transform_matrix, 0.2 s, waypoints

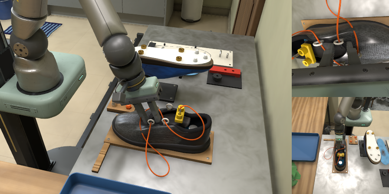R 489 -153 99, 38 0 -93, -93 1 -38, 26. Camera 603 -713 649, -17 75 -64, 97 24 1
matrix: -0.005 -0.926 0.378 0.489 -1.000 0.006 0.000 -0.153 -0.002 -0.378 -0.926 0.099; gripper: 0.026

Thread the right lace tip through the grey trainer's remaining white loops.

matrix: -0.006 -0.925 0.379 0.489 -1.000 0.006 0.000 -0.154 -0.002 -0.379 -0.925 0.097; gripper: 0.000
